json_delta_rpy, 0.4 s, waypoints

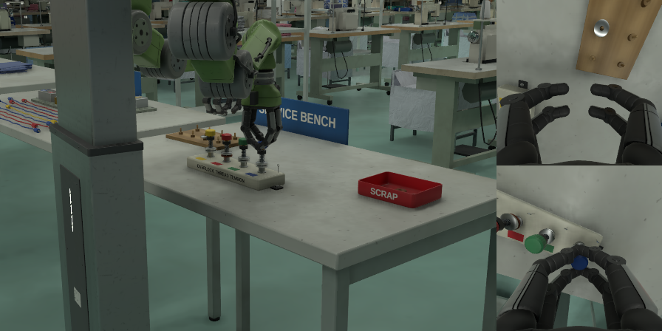R 314 40 923, 0 0 -100, 56 -83 0, 0, tips 20 -3 145, 18 4 145, -18 4 146, -18 -2 145. L 402 395 929, 0 0 -100, 91 42 0, 28, tips 18 22 130, 18 -22 131, -18 -21 130, -18 22 130. Base. Camera -567 -1415 1313, 49 84 -25, 86 -50 0

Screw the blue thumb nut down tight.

{"right": {"position": {"x": 0.0, "y": 0.6, "z": 0.4}, "rotation": {"roll": 0.0, "pitch": 0.0, "yaw": -52.1}, "thumb": {"thumb_x": -1.1, "thumb_y": 27.2, "thumb_z": -19.1}, "index": {"index_x": 0.0, "index_y": -39.1, "index_z": -31.0}, "middle": {"middle_x": 0.0, "middle_y": -39.1, "middle_z": -32.0}, "ring": {"ring_x": 0.0, "ring_y": 37.2, "ring_z": -29.6}}, "left": {"position": {"x": 0.0, "y": 0.3, "z": -0.1}, "thumb": {"thumb_x": 0.0, "thumb_y": 0.4, "thumb_z": 0.1}, "index": {"index_x": 0.0, "index_y": 0.2, "index_z": 0.1}, "middle": {"middle_x": 0.0, "middle_y": 0.5, "middle_z": -0.5}, "ring": {"ring_x": 0.0, "ring_y": 0.2, "ring_z": 0.1}}, "base": {"forward": -0.3, "left": 0.1, "turn_left": 0.0}}
